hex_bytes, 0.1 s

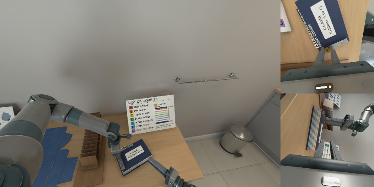R 64 750 315, -76 5 65, -4 -100 3, 24. L -148 776 366, 0 100 0, 23 0 -97, 23. Base. Camera 852, 0 59 81, 100 0 0

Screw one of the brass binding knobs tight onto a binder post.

800800800800800800CF8800800800800800800BAF800800800
